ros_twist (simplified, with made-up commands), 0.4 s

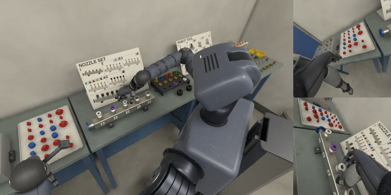R 508 -94 100, 0 0 -100, 95 32 0, 14, tips 18 26 107, 18 66 108, 6 45 65, -10 43 57, -22 41 52. L 470 389 168, 0 0 -100, -100 0 0, 96, tips 15 12 123, 21 -106 124, 4 -106 125, -13 -107 122, -28 -104 102. Base. Camera 56 359 761, 39 -60 -70, -83 -56 1

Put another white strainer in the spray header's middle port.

right_twist: {linear: {x: 0.000, y: 0.000, z: 0.011}, angular: {x: 0.00, y: 0.00, z: 0.00}}
right_gripper: {position: 0.023}
right_thumb: {thumb_x: -0.003, thumb_y: -0.012, thumb_z: -0.001}
right_index: {index_x: -0.003, index_y: 0.015, index_z: 0.000}
right_middle: {middle_x: 0.000, middle_y: -0.003, middle_z: 0.015}
right_ring: {ring_x: 0.000, ring_y: -0.007, ring_z: 0.010}
right_little: {little_x: -0.001, little_y: -0.002, little_z: 0.009}
left_twist: {linear: {x: 0.000, y: 0.000, z: 0.000}, angular: {x: 0.00, y: 0.00, z: 0.00}}
left_gripper: {position: 0.096}
left_thumb: {thumb_x: 0.000, thumb_y: 0.000, thumb_z: 0.000}
left_index: {index_x: 0.000, index_y: 0.000, index_z: 0.000}
left_middle: {middle_x: 0.000, middle_y: 0.000, middle_z: 0.000}
left_ring: {ring_x: 0.000, ring_y: 0.000, ring_z: 0.000}
left_little: {little_x: 0.000, little_y: 0.000, little_z: 0.000}
cmd_vel: {linear: {x: 0.000, y: 0.000}, angular: {z: 0.000}}
